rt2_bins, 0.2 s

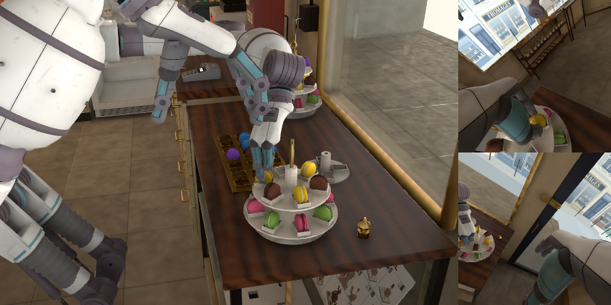R 503 -547 1302, -1 0 -100, 100 1 -1, 119, tips 21 -14 152, 30 130 154, 6 130 155. L 618 -221 999, 0 0 -100, 30 95 0, 8, tips 22 -38 153, 24 -78 155, 9 -55 81. Base. Camera 532 -1166 1563, 0 88 -47, 100 -2 -4

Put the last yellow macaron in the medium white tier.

0 128 128 128 128 128 128 0 128 128 128 128 128 128 128 128 128 128 128 128 128 128 128 241 128 131 128 127 124 129 128 128 128 128 128 128
